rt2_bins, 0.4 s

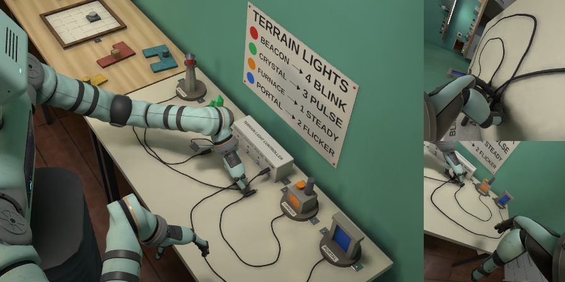R 419 -207 127, 0 0 -100, 100 0 0, 81, tips 13 -10 103, 18 89 104, 3 90 105. L 616 63 -1, 26 7 -96, -28 96 -1, 6, tips 15 -26 91, 15 -54 92, 5 -37 62. Base. Camera 379 -806 1110, 12 68 -72, 99 -17 0

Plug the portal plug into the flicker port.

0 128 128 128 128 128 128 0 128 128 128 128 128 128 128 128 128 128 128 128 128 128 128 252 128 126 128 128 132 127 128 128 128 128 128 128
